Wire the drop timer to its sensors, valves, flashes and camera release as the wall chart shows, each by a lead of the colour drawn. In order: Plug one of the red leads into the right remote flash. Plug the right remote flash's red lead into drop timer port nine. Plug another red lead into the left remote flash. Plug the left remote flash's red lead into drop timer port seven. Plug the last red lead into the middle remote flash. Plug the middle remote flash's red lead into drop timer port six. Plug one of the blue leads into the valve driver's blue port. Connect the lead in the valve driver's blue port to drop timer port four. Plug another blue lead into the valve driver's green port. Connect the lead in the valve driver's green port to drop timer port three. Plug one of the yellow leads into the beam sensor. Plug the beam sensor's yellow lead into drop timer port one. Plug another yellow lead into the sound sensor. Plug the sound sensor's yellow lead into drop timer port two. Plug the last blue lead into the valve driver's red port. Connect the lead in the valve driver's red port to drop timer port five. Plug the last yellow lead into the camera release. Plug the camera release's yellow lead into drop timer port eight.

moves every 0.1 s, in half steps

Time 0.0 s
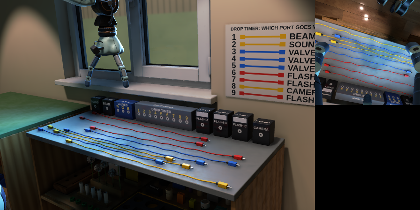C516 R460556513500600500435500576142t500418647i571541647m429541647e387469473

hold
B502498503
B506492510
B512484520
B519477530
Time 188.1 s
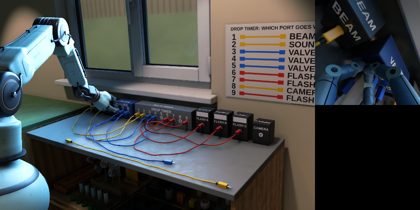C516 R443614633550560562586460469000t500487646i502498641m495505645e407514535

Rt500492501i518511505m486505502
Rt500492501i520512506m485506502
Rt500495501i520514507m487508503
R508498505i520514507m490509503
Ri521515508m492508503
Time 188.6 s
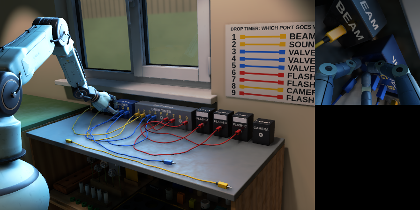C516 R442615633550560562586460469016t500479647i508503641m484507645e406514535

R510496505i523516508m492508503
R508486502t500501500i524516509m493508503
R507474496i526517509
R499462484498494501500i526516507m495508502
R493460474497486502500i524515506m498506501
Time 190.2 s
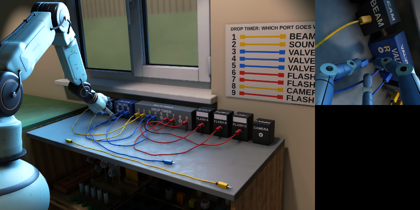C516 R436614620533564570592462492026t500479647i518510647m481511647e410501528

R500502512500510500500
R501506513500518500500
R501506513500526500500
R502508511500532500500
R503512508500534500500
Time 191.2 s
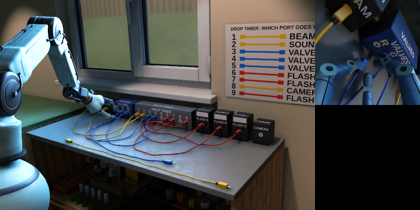C516 R438618624560565547579462452025t500479647i518510647m483510647e401513536

R508520505500508500500
R509520503500504500500
R508516502
R506510501
Rt500499500m497501500
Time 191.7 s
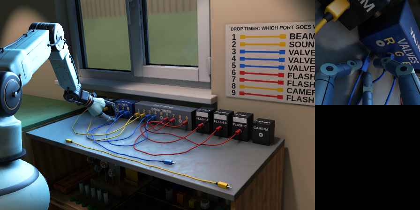C516 R440622624562565545577462449023t500481646i518510647m484510646e401518537

hold
Rt500504501i494497500m502498501
Rt500508501m507495501
Rt500504501m502498501
Ri496498499
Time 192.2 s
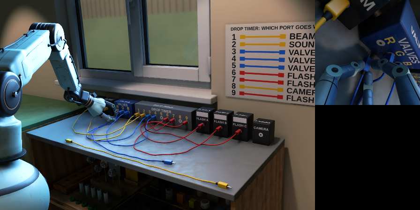C516 R440622624562565545577462448014t500486647i513507647m487509648e401518537

Rt500508496i489494494m510493494
Rt500514493i482490489m518488489
Rt500518490i480489486m522486485
Rt500511494i491495495m514489491
Rt500506497i497498499m509493495
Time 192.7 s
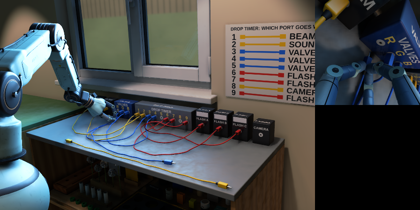C516 R440622624562565545577462448005t500488646i504503643m489509646e401518537

Rt500504498i500500501m506494497
hold
hold
R498490501501498497500t500505498
R494478502504496495500i499499499
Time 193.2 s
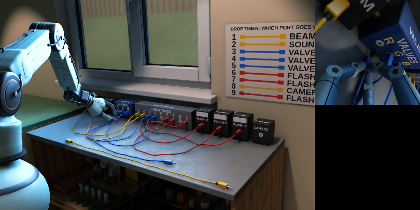C516 R440621624562564546577461449005t500488646i505503644m489509647e401518537

R491472504508490490500
R489474505510486486500
R488476508510488489500
R489482509506494494500m506494496
R494490506502498496500
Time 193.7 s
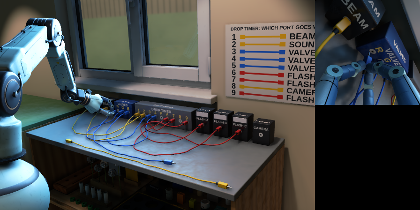C516 R437615626563555555578458453005t500488646i505503643m489509647e400514536

hold
hold
R498500501498514504500
R498498504495528508500
R496498505495530510500
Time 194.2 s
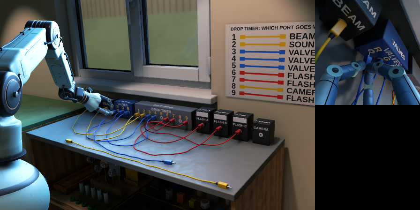C516 R437614627567558546573460444005t500488646i505503643m490509646e398516537

R498498501495526510500
R498498501495522508500
R498498501498516504500
R497500499499508503500
hold
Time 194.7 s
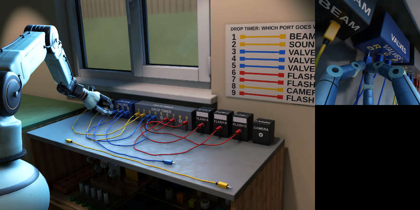C516 R437614626570563534566462435005t500488646i505503643m490509646e396519538

R500500500
hold
hold
R501500502500502500500
R502498503498504501500
R503498505
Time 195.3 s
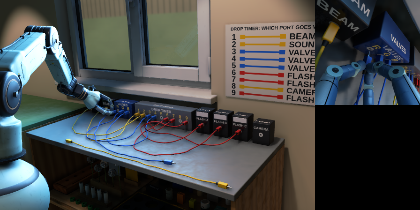C516 R437614627570563533565462434005t500488646i505503643m490509646e396520539

R504500507
R506500510
R509500511
R510500512
R511500514
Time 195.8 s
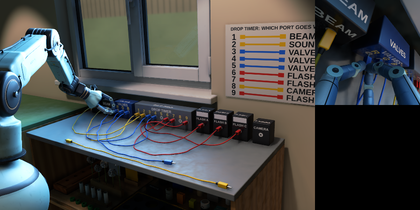C516 R439614629570564532565462434005t500488646i504503643m489509646e396522539

R512502516
R512500516
R512500516
R511502514
Rt500504498i498499499m512491494
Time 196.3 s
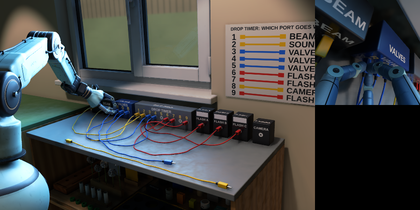C516 R440614631570564532565462434006t500490645i504503643m485511647e397525540

Rt500505498i497498499m514490494
Rt500506497i496498498m514490493
R507502507
hold
Rt500503499i499500500m511492495
Rt500500499i503501501m508494497
Rt500494501i509505503m502497498
Rt500490501i513507503m498500499
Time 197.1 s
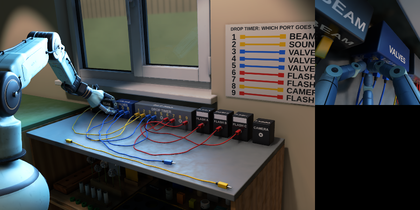C516 R441614632570564532565462434013t500487646i509505645m484510647e397525540

Rt500490501i511507502m498500499
hold
hold
Ri506502502
R503500501t500500501i507502503m500498500
R502500499
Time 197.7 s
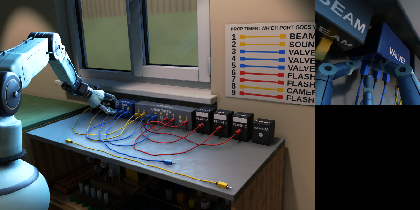C516 R441614632570563532565462434024t500479646i514509645m482512647e397526540

R501498497t500501500i508502503m500497499
R495486492i508503503
R488474481i508503503
R486466459500504500500m501500500
R489462438499510498500i499500499m500501501
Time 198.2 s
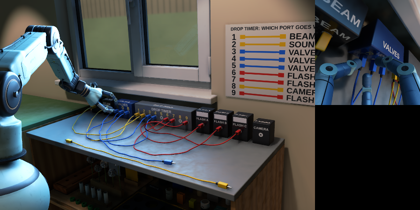C516 R439610627571563532564462433028t500480646i522512648m482509646e396518538

R502462418499514498500i496499498
R512468404498518501500
R523476395498520501500
R527484397498520501500
R531488397498520501500
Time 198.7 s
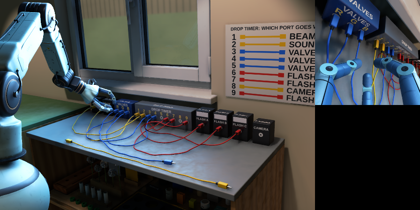C516 R442602602574563522554462425026t500480646i519511647m482510647e398499529

R536490396498522501500
R538494397499522498500
R538496397497520499500
R541498398498520501500
R542500399498522501500
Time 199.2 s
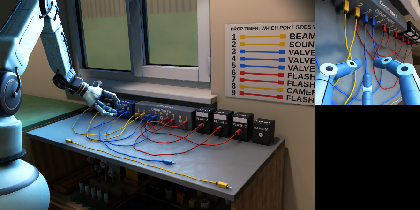C516 R451600574577563508540462417026t500480646i519511647m482510647e404488521

R544504398498522501500
R544506398499520498500
R547506399499520498500
R548508400498520501500
R548510400498520501500
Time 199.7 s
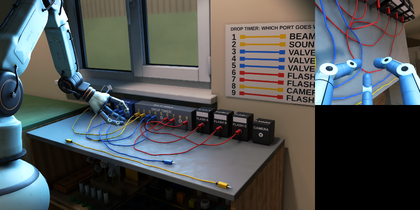C516 R463602546577564494525462411026t500480646i519511647m482510647e411483514

R549512402500520500500
R549514407500520500500
R551518405498520501500
R553520409497520499500
R554524410499520498500
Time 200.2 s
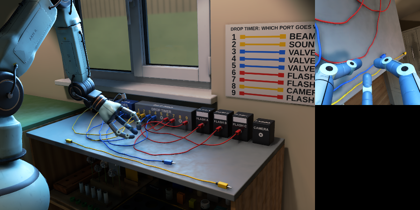C516 R476606520574564480508462408026t500480646i519511647m482510647e421483509

R550528425500516500500
R542530440500512500500
R533528460
R522522479
R512512492
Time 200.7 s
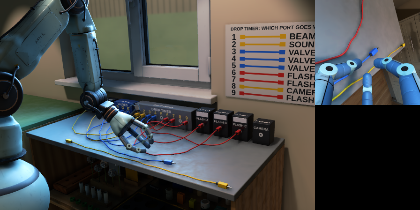C516 R486613505572564474500462408026t500480646i519511647m482510647e432488508

R503504498
hold
hold
R511502495500502500500
R523504488
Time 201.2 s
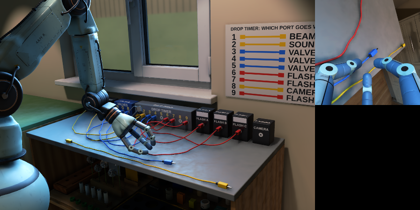C516 R488614504572564473499462408026t500480646i519511647m482510647e433489508

R537508481498506501500
R546514475499510503500
R550520475501510502500
R548524474500510500500
R537524481
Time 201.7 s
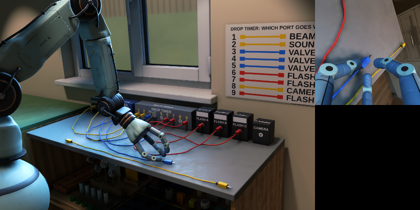C516 R500619497569564467492461408026t500480646i519511647m482510647e442493506

R525522487
R512518492
R505514497
R502508499
R502504499
Rt500498501
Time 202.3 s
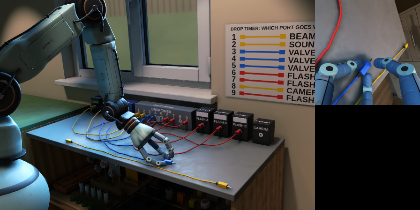C516 R503622496569564467492462408024t500481646i519511647m483510647e445497506

Rt500503501i495497500m504497500
Rt500508501i491495500
Rt500503501i494496500m504497500
Rt500504500i495497500m504497500
Rt500503498i496498497m505496497
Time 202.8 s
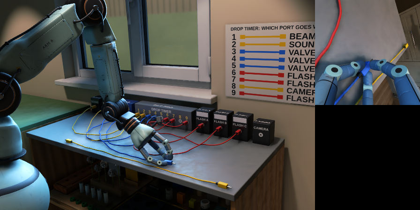C516 R503622496569564467492462408012t500486647i511506647m487509647e446497506

R500502500t500510495i488493493m513491492
Rt500514492i484491489m518488488
Rt500509496i493496496m510491494
Rt500510495i494496496m512489492
Rt500511495i494496496m514488491
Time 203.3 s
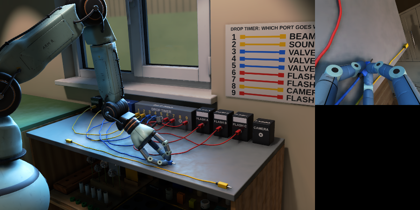C516 R503622496569564467492461408005t500488646i505503643m489509646e446497506

Rt500511494
R500498500
R498484504m513488490
R495468508500498500500
R490450521500490500500
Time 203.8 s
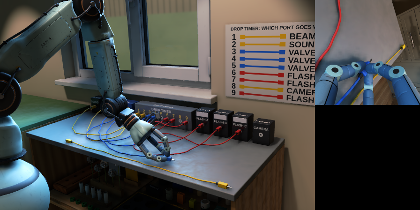C516 R502618497570564468493461408005t500488646i504502642m489509646e444494505

R485440536499480498500i495497497m513487491
R480444553499470498500
R478454566501464497500
R478464573500462496500i495498497m513486490
R477472579500462496500t500513493i493496496m515485489
